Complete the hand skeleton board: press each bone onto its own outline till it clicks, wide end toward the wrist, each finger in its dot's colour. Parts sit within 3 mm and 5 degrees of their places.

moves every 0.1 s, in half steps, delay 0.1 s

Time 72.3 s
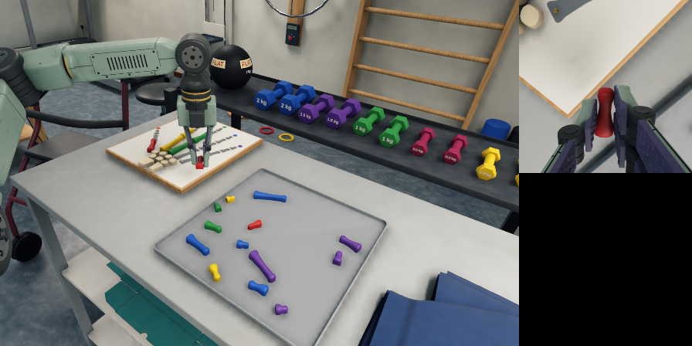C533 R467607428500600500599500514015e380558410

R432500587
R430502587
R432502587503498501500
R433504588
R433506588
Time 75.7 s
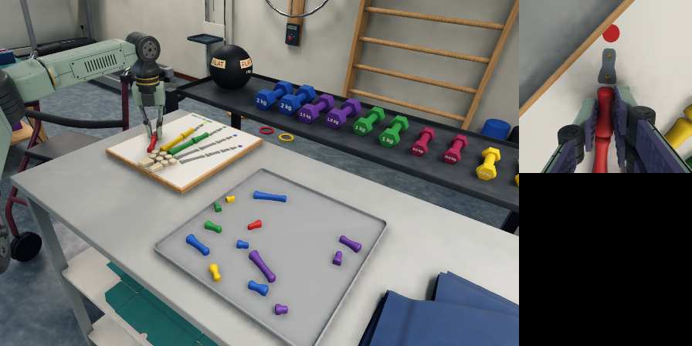C533 R426619479500600500598500518015e370568409

R500530500
hold
hold
R500518500
R500508500
R500506500
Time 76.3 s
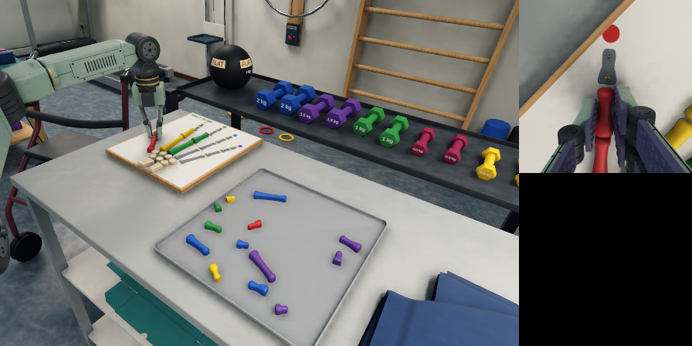C533 R426619479500600500598500517015e371568409

hold
hold
R500500500500500500500
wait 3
R500500500500500500510
R500500500500500500506
hold
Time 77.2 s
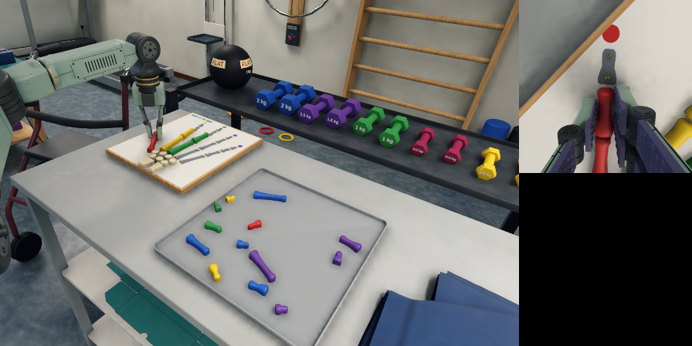C533 R426619479500600500598500517016e371568409

hold
R500500500
R500494500
R500486500
R500472500
R508464492500504500509
